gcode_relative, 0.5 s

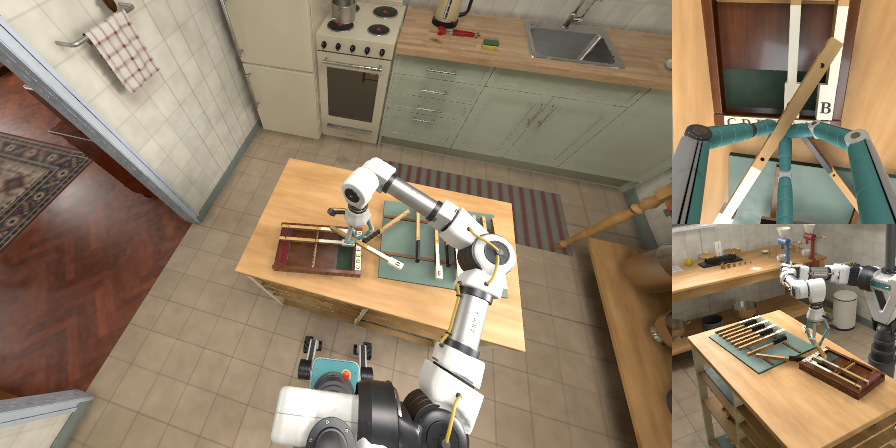R 560 -29 107, -6 -4 -100, 89 -45 -4, 6, tips 0 -15 199, 5 4 197, -5 4 197. Base. Camera 185 1 909, 47 5 -88, 10 -99 0

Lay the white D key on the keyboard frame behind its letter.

G91 G1 X-36.6 Y111.0 Z-0.5 A0.0 B0.1 C20.4 S11.5
